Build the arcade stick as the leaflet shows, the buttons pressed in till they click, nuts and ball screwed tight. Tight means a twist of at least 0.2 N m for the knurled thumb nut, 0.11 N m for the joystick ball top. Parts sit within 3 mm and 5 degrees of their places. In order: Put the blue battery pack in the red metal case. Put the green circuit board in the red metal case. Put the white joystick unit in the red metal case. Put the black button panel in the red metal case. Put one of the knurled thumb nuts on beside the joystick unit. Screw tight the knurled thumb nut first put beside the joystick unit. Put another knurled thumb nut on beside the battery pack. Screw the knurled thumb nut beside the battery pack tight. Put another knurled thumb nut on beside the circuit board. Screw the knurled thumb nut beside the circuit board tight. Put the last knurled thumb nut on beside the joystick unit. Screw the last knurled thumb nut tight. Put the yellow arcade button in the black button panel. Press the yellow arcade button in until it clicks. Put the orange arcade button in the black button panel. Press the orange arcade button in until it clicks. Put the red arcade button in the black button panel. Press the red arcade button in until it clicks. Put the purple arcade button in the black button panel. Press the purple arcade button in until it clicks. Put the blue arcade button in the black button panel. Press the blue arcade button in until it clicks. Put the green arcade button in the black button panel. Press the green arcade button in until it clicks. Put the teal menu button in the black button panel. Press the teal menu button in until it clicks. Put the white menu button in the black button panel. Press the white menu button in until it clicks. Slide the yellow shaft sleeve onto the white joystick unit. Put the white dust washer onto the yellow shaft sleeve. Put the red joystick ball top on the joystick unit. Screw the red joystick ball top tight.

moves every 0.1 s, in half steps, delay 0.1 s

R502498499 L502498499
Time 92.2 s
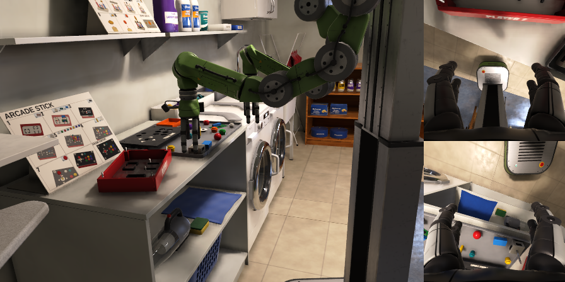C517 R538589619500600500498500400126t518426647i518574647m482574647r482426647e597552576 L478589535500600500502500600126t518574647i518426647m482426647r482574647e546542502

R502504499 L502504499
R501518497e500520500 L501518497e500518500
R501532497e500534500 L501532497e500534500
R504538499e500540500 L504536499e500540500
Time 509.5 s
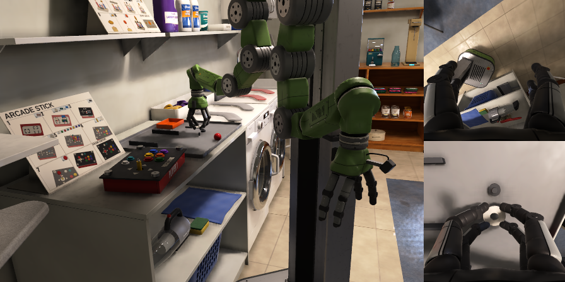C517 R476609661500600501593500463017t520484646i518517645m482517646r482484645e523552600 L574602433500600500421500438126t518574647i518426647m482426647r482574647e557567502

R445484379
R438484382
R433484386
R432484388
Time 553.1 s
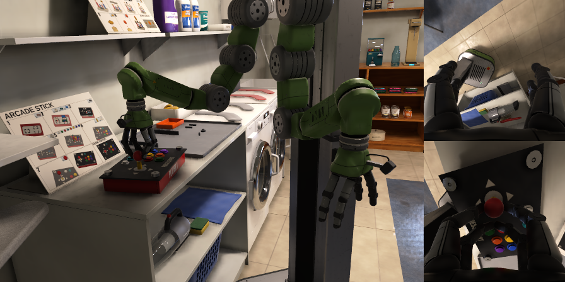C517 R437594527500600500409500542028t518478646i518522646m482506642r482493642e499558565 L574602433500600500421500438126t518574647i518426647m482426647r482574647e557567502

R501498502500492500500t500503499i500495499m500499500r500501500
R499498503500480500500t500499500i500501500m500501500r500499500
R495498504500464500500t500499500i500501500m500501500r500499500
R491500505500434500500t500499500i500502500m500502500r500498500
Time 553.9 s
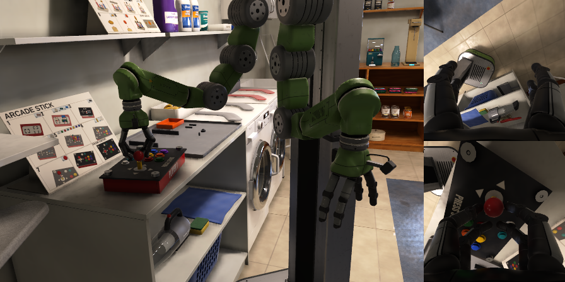C517 R433594527500600500413500452040t518471647i518527647m482515644r482485644e496555564 L574602433500600500421500438126t518574647i518426647m482426647r482574647e557567502

R488500489500390500500t500502500m500511503
R492498488498390501500r500494502
R495498487498390501500r500497501
R499498485501390502500m500502500
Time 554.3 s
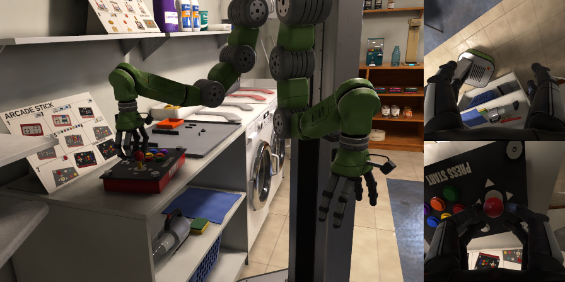C517 R430595524500600500477500403038t518473647i518527647m482526647r482474647e494552563 L574602433500600500421500438126t518574647i518426647m482426647r482574647e557567502

R503498484501390502500r500499500
R506498485500390500500
R508498487500388500500
R512498487500388500500
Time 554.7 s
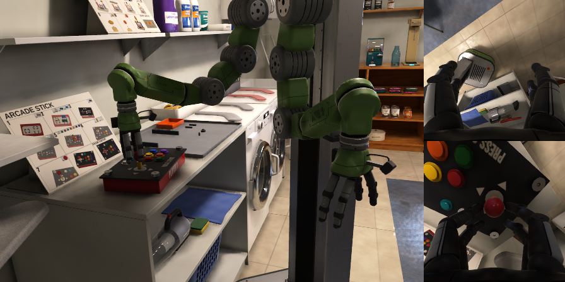C517 R431594520500600500557500418038t518473647i518527647m482527647r482473647e494550561 L574602433500600500421500438126t518574647i518426647m482426647r482574647e557567502

R516498490500390500500
R517498494500390500500
R518500498500390500500
R519500500500388500500
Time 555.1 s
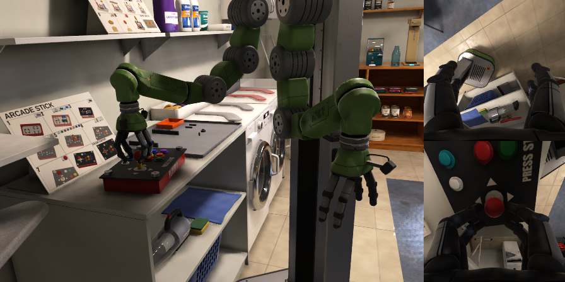C517 R434595518500600500599500487038t518473647i518527647m482527647r482473647e496549561 L574602433500600500421500438126t518574647i518426647m482426647r482574647e557567502

R518498504500388500500
R517498507500390500500
R517498511498390501500
R515500514500388500500
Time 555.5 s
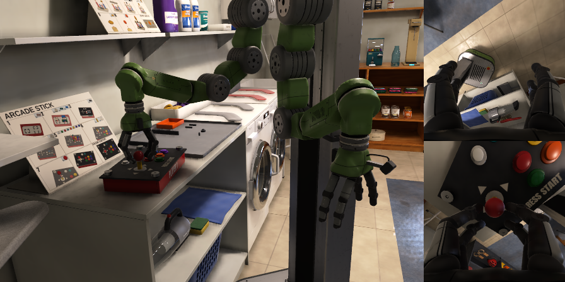C517 R438594519500600500576500565038t518473647i518527647m482527647r482473647e500548563 L574602433500600500421500438126t518574647i518426647m482426647r482574647e557567502

R510500518500388500500
R508500518500388500500
R504498518500394500500
R501498516500412500500
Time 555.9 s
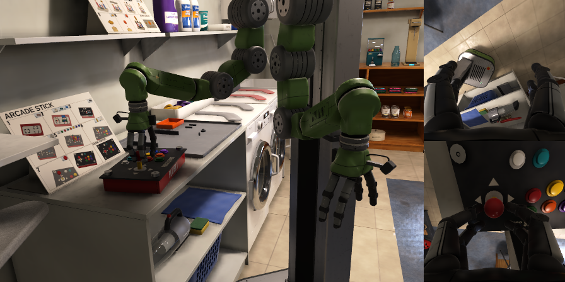C517 R439595523500600500503500600038t518473647i518527647m482527647r482473647e502545566 L574602433500600500421500438126t518574647i518426647m482426647r482574647e557567502

R500498513500434500500
R500500506500464500500
R501498502
hold
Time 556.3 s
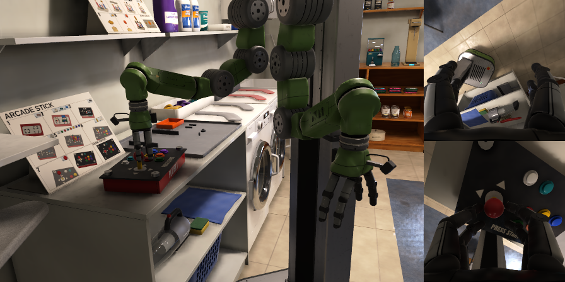C517 R439594524500600500473500596038t518473647i518527647m482527647r482473647e503544566 L574602433500600500421500438126t518574647i518426647m482426647r482574647e557567502

hold
R503500503t500503500i500496500m500497500r500503500
R505500502500506500500t500509500i500494500m500492500r500505500
R504500499500516500500t500505500i500494500m500490500r500505500
R503500497500532500500t500500499i500494500m500495500r500505500
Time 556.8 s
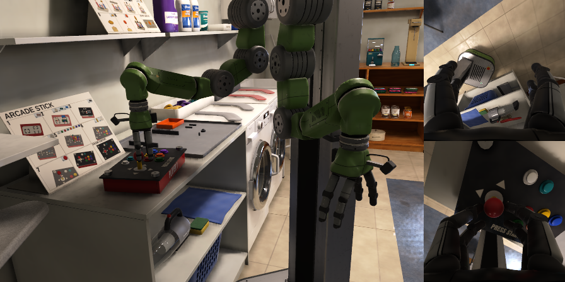C517 R440595524500600500476500597030t518477647i518524647m482522647r482477647e503545566 L574602433500600500421500438126t518574647i518426647m482426647r482574647e557567502

R502500493500564500500t500499499i500499499m500496500r500505500
R500500487500594500500t500502500i500497499m500499500r500501500
R497498484500608500500t500508499i500492498m500493498r500506498
R495498485500610500500t500512496i500485495m500488495r500511495
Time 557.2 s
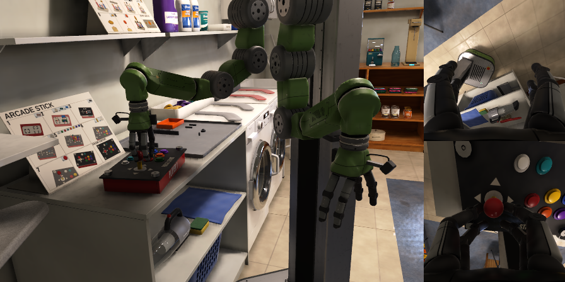C517 R439595522500600500530500595030t518476647i518523647m482517647r482481647e501547564 L574602433500600500421500438126t518574647i518426647m482426647r482574647e557567502

R492498488500610500500t500514495i500481493m500485494r500514494
R489498491499610503500r500510496
R487498494499610503500m500495498r500505499
R486498496500610500500
